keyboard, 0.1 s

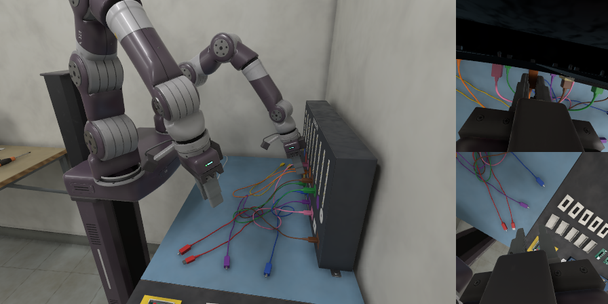R -43 300 458, 21 97 13, 55 0 -84, 26. L 246 417 797, 34 94 -6, -17 0 -99, 15. Base. Camera 562, -1 40 92, 100 3 0

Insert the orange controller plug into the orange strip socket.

L> d2 x15
